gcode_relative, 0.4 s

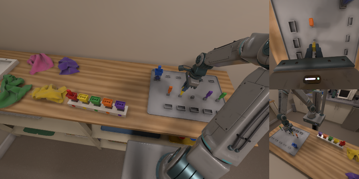R 522 -72 958, 1 15 -99, 100 -1 1, 11. Base. Camera -2 161 1573, 60 9 -79, 15 -99 0

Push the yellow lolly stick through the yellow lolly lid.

G91 G1 X-2.7 Y14.2 Z65.8 A0.4 B0.0 C0.0 S0.0
